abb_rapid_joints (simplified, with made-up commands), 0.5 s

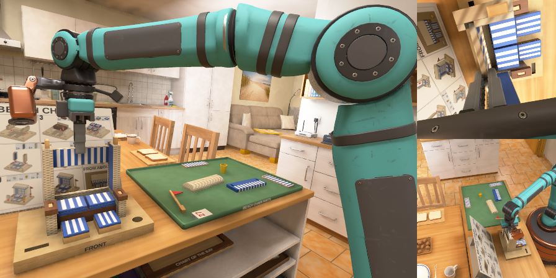R joints -56 13 82 0 86 -58, 464 605 986, 0 0 -100, -91 -42 0, 7. Base. Camera -127 427 1136, 95 -24 -18, -22 -97 9
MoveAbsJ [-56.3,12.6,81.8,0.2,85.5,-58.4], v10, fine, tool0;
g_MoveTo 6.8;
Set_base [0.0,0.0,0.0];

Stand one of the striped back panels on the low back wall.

MoveAbsJ [-56.2,12.8,86.8,0.2,80.4,-58.4], v100, fine, tool0;
g_MoveTo 0.0;
